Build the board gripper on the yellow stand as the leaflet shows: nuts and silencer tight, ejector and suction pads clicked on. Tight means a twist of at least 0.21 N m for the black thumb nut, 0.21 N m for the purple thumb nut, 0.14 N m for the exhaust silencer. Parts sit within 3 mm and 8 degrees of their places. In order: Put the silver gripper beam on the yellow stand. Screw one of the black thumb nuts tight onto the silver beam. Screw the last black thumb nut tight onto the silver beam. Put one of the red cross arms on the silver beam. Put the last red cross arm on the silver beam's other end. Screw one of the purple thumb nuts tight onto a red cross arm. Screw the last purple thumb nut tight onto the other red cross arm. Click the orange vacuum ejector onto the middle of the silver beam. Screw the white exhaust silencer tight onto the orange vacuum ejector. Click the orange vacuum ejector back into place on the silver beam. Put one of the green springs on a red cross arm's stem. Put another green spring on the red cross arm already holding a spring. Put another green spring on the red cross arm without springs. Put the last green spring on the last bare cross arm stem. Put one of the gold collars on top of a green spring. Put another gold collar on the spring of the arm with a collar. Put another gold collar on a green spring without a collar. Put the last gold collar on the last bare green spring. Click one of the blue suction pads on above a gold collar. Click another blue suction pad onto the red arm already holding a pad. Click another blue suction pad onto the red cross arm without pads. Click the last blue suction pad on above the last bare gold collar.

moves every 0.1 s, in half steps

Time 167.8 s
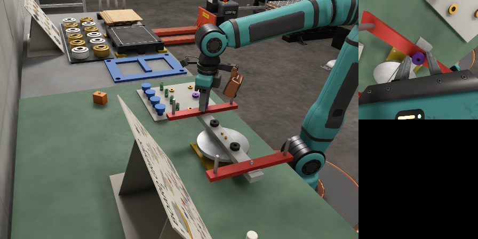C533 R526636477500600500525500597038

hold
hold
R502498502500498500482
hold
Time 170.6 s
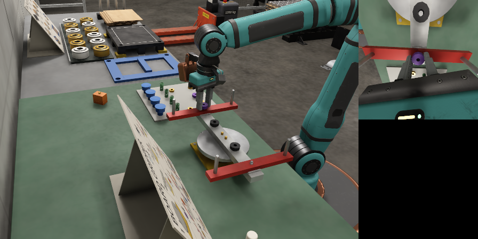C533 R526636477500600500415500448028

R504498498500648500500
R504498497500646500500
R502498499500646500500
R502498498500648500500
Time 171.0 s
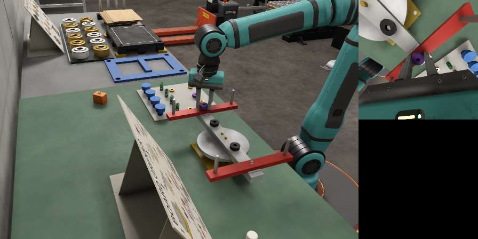C533 R526636477500600500404500527028

R502498498500648500500
R501498497500648500500
R502498499500622500500
R501498499500580500500
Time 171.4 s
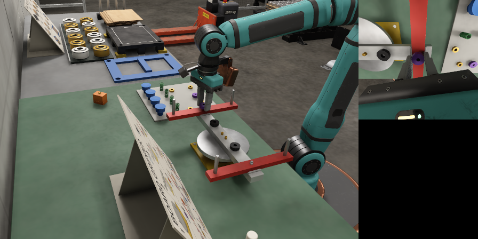C533 R526636477500600500449500586028

hold
hold
hold
hold
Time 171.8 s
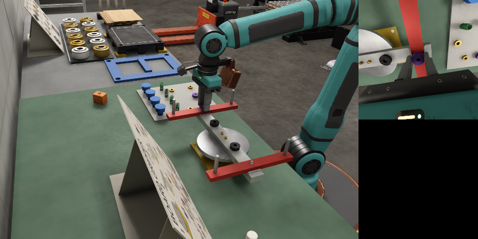C533 R526636477500600500458500591028

R501498498500500500510
hold
hold
hold
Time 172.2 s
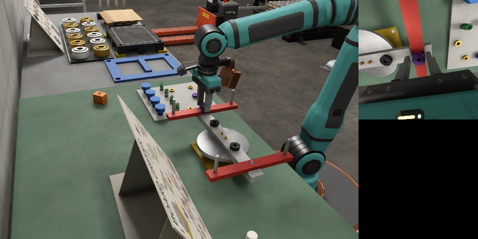C533 R526636477500600500458500591038

R502498501500492500500
R502498501500454500500
R502498501500410500500
R502498501499374502500
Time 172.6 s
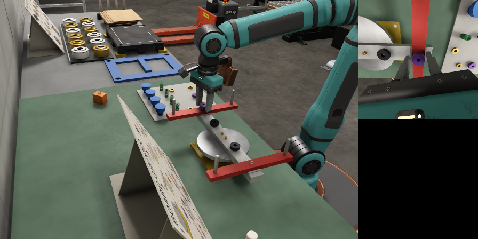C533 R526636477500600500434500575038

R503498500499360502500
R503498500500354500500
R503498501500352500500
R503498501500352500500
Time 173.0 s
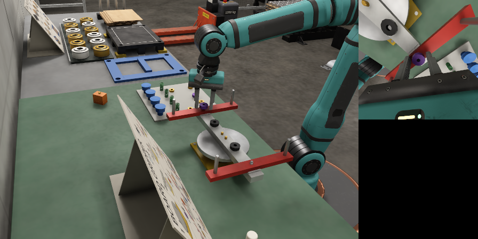C533 R526636477500600500400500504038

R502496500500352500500
R502496500500354502500
R502498501499352502500
R502498501499352502500
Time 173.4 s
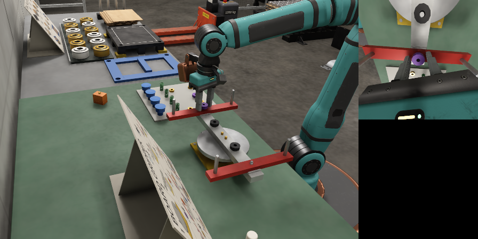C533 R526636477500600500429500430038

R502498501500352500500
R503498500500354500500
R502498499500354500500
R502498499500352500500
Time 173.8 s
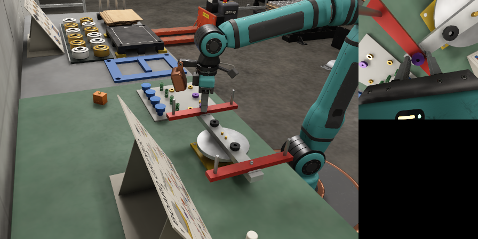C533 R526636477500600500503500400038

R502498500500352500500
R502498500500352500500
R502498501498352499500
R502498501497352501500
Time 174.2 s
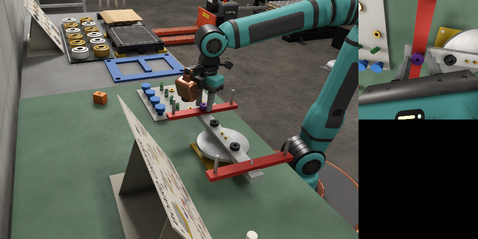C533 R526636477500600500575500434038

R501498501499352501500
R501498502500354500500
R501498502500354500500
R502498500500352500500
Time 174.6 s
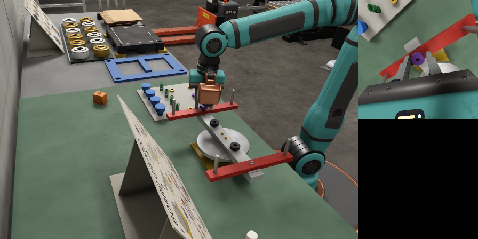C533 R526636477500600500599500510038

R502498500500352500500
R502498500500352500500
R502498501500352500500
R502498501500352500500
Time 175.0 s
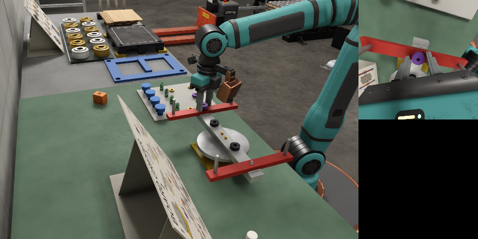C533 R526636477500600500560500580038

R501498501500360500500
R502498499502398499500
R502498499
hold
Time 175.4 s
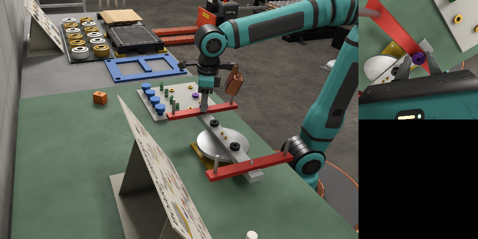C533 R526636477500600500510500599038

R502498500500494500482
hold
hold
hold
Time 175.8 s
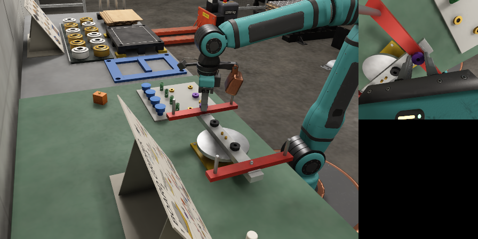C533 R526636477500600500509500600028

R500498500500508500500
R500498500500546500500
R500498500500590502500
R502498500500624502500
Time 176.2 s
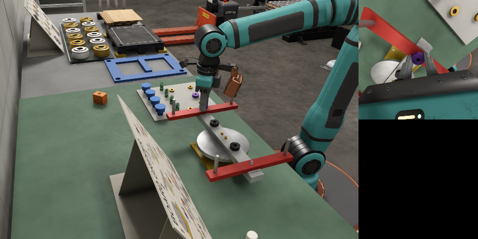C533 R526636477500600500528500596028

R502498499500640500500
R502498499500646500500
R502498499500648500500
R502498501500648500500
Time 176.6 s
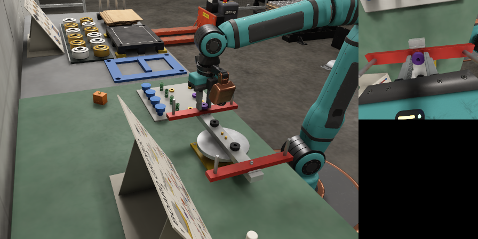C533 R526636477500600500592500538028

R502498501500648500500
R502498501500648500500
R502498500500648500500
R502498500500648500500
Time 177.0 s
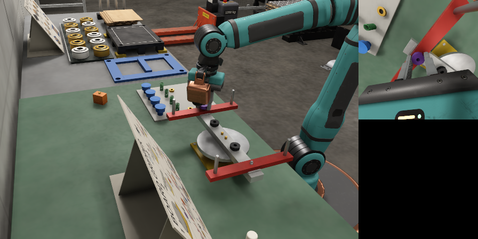C533 R526636477500600500591500458028

R503498501500648500500
R503498501500648500500
R503498500500648500500
R504498501500646500500
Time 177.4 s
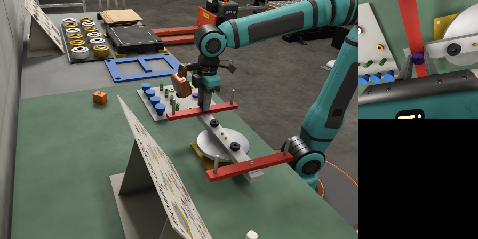C533 R526636477500600500531500405028

R504498500500646500500
R504498499500648500500
R504498500500648500500
R504498499500648500500
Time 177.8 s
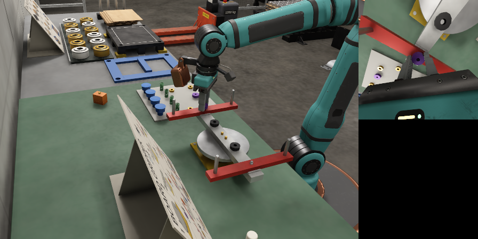C533 R526636477500600500451500413028

R504498498500648500500
R503498498500648500500
R504498498500648500500
R504498498500648500500
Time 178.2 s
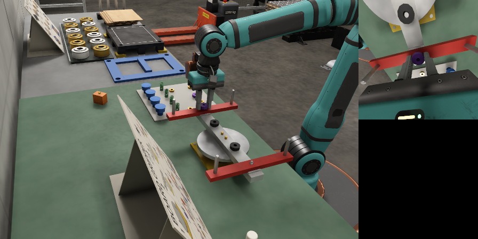C533 R526636477500600500403500476028

R503498497500648500500
R502498498498646500500
R502498498498646500500
R501498498498648501500
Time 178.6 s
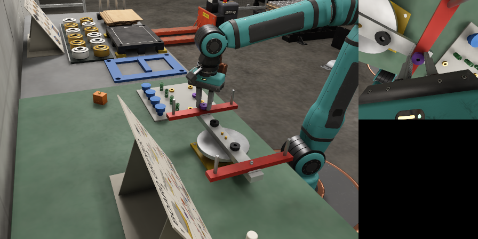C533 R526636477500600500416500555028

R501498497500640500500
R502498499500602500500
R501498498500558500500
hold
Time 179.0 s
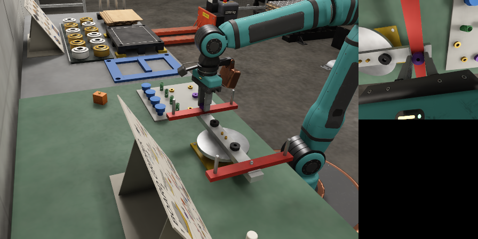C533 R526636477500600500456500590028

hold
hold
hold
hold
R501498498498498499510
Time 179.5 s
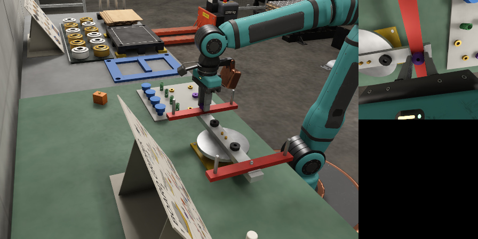C533 R526636477500600500458500591028

hold
hold
R502498501500500500500
R502498501500476500500
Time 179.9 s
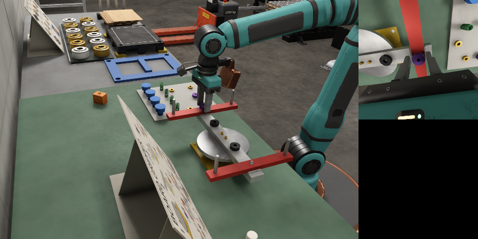C533 R526636477500600500457500591038

R502498501499432502500
R503498499499390502500
R503498499500366500500
R503498500501356501500
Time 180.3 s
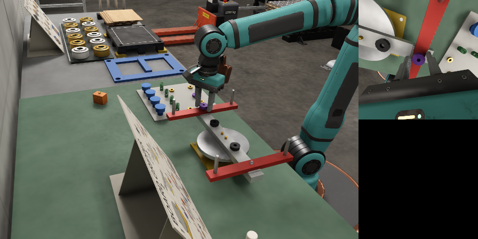C533 R526636477500600500415501553038

R501498502501354502500
R503498501501352502500
R502496501500352500500
R502498500500352500500
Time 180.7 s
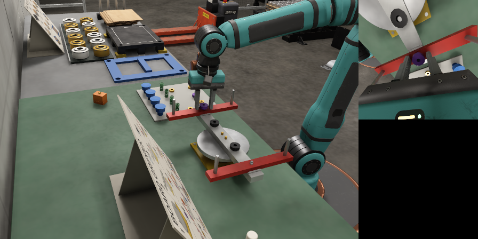C533 R526636477500600500404500474038

R502498500500352500500
R502498501500354500500
R502498501499354502500
R501498501499352501500
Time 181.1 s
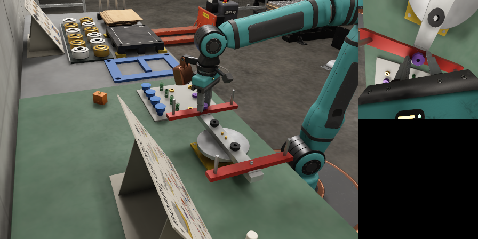C533 R526636477500600500453500412038

R503498501498352501500
R502498499500352500500
R502498500500352500500
R502498500500352500500
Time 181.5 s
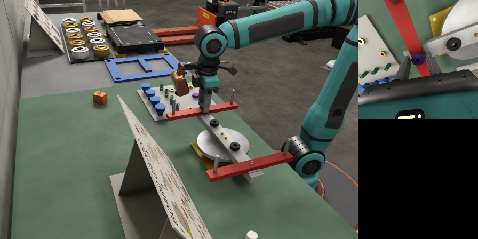C533 R526636477500600500524500403038

R502498500500352500500
R502496501500354500500
R502498501500354500500
R501498502500354500500
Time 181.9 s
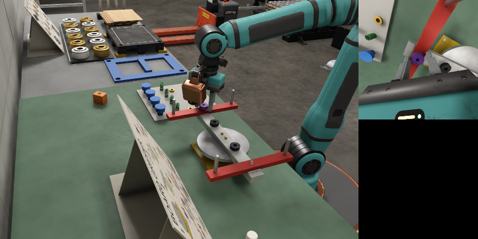C533 R526636477500600500592500460038

R501498502500352500500
R502498499500352500500
R502498500500352500500
R502498500500352500500
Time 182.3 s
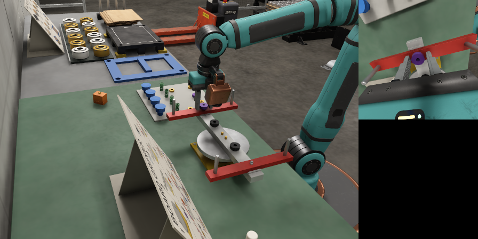C533 R526636477499600500592500540038

R502498501501352498500
R502498501501352498500
R500498500500352500500
R500498500500378500500
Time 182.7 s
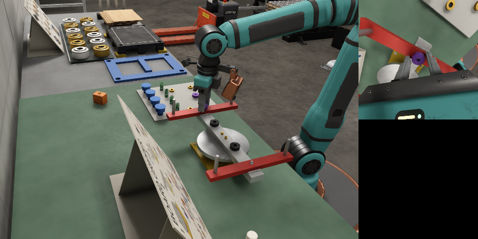C533 R526636477500600500533500594038

R502498499500422500500
hold
hold
R502498502500496500482
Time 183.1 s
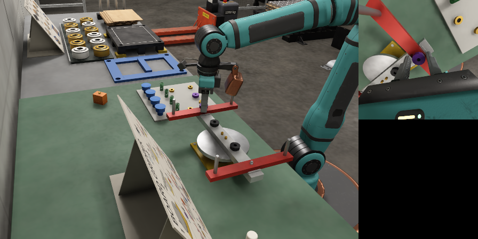C533 R526636477500600500509500600038

hold
hold
hold
R502498500500524500500
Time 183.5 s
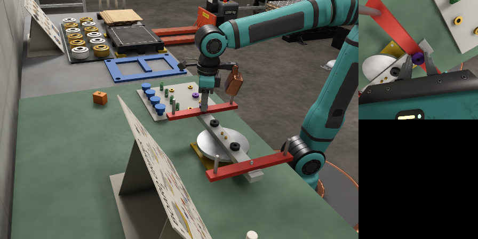C533 R526636477500600500509500600028

R502498500500568500500
R502498500500610500500
R502498500500634500500
R502498499500644500500
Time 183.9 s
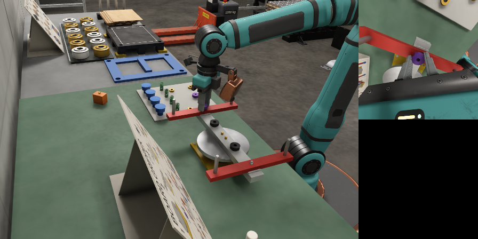C533 R526636477500600500562500579028

R502498499500646500500
R503498500500648500500
R503498499500648500500
R502498501500648500500
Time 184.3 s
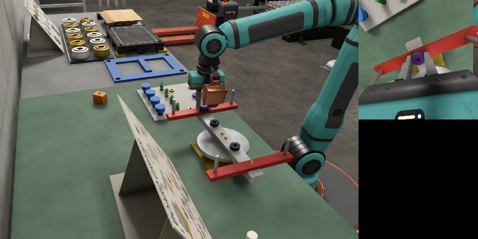C533 R526636477500600500600500508028

R502498500500648500500
R502498500500648500500
R502498500500648500500
R503498501500646500500
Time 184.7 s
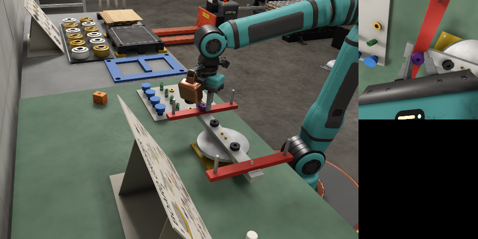C533 R526636477500600500574500432028

R503498500500646500500
R503498500500648500500
R503498499500648500500
R504498499500648500500
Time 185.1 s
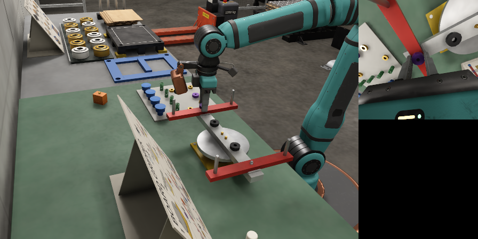C533 R526636477500600500511500401028

R504498498500648500500
R504498500500648500500
R504498499500648500500
R504498498500648500500
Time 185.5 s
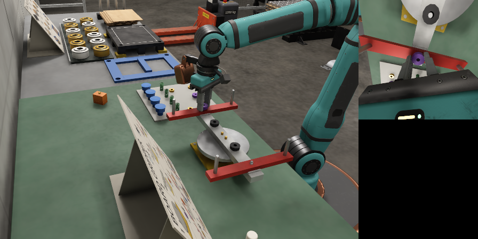C533 R526636477500600500427500431028

R504498499500648500500
R504498498500648500500
R503498499500648500500
R502498499500646500500
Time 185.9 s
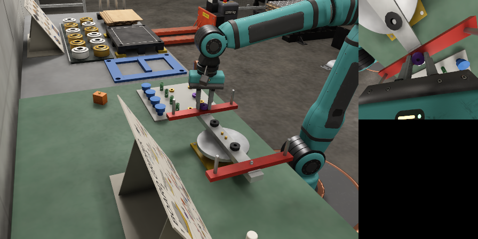C533 R526636477500600500400500507028

R502498498500646500500
R502498498500648500500
R502498499500648500500
R502498499500624500500
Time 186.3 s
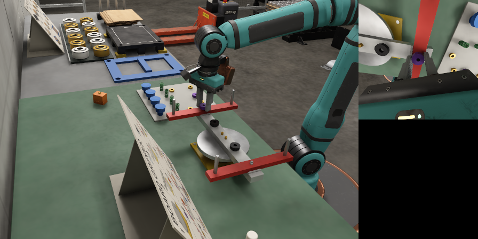C533 R526636477500600500437500577028

R501498499500580500500
hold
hold
hold
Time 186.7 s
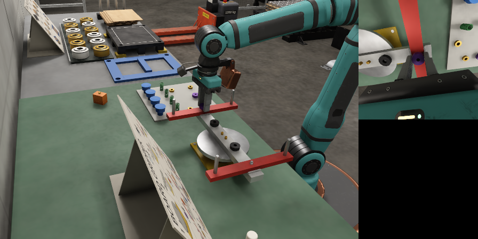C533 R526636477500600500458500591028

hold
R503498499500498500510
hold
hold
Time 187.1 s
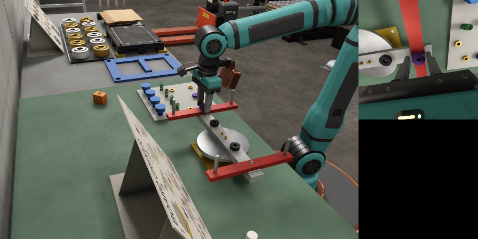C533 R526636477500600500458500591038

hold
R502498501500492500500
R502498501500456500500
R500498500500412500500
R500498500500378500500
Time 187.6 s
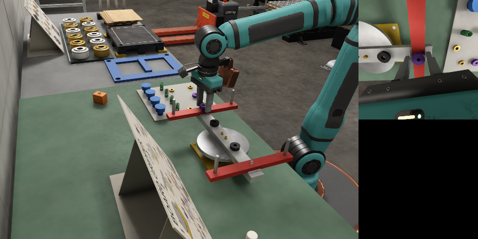C533 R526636477500600500441500581038

R503498500500362500500
R503498500500356500500
R503498501500354500500
R502498499500354500500
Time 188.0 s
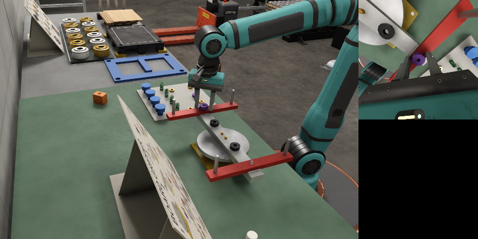C533 R526636477500600500401500516038

R502498500500354500500
R502498500500354502500
R502496500500354502500
R502496501499354502500
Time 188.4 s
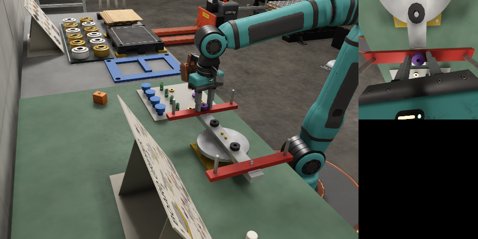C533 R526636477500600500415500447038

R502498501500354500500
R501498502500354500500
R503498501500354500500
R502498499500354500500
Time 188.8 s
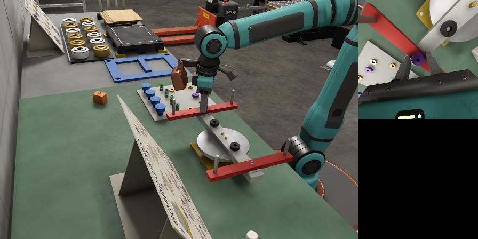C533 R526636477500600500490500400038

R502498500500354500500
R502498500500354500500
R502498501498362499500
R502498501498400499500
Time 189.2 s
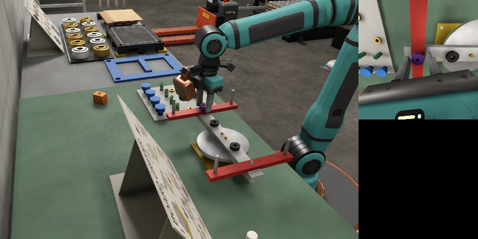C533 R526636477500600500565500424038

R502498501500442500500
hold
R501498502500492500482
hold
